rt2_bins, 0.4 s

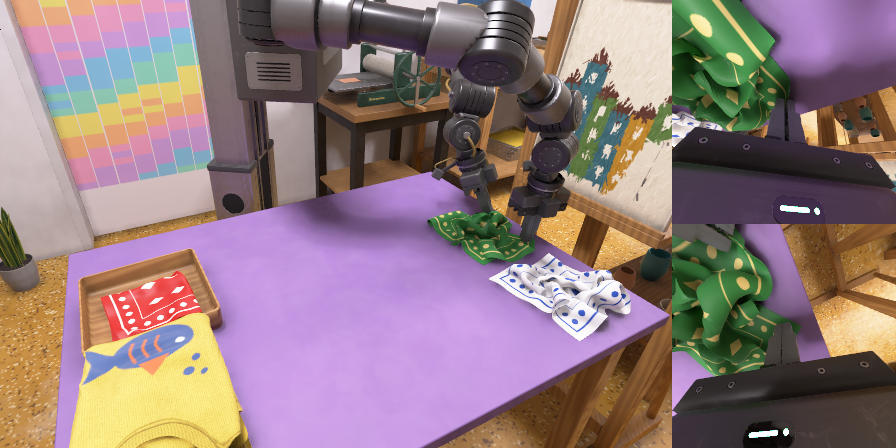R 610 -173 815, -2 6 -100, 93 38 0, 0. L 537 -83 821, 43 -13 -89, 29 96 0, 2. Base. Camera 313 -1035 1335, -14 84 -52, 99 16 0

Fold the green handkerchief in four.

0 127 128 142 124 129 96 232 128 128 128 128 128 128 255 128 128 128
